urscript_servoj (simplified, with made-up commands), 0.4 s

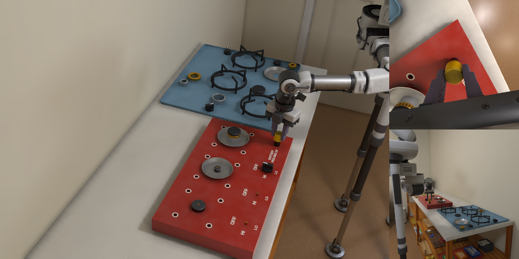R joints -111 95 93 92 85 87 128, 474 498 108, 0 0 -100, -95 32 0, 29. Torso joints 635. Base. Camera 316 1848 1164, 26 -74 -62, -93 -36 4
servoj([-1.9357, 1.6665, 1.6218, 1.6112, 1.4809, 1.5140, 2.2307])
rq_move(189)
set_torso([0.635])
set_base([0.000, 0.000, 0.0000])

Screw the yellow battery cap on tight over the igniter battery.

servoj([-1.9374, 1.6671, 1.6207, 1.6122, 1.4803, 1.5155, 2.2327])
rq_move(163)
set_base([0.000, 0.000, 0.0001])
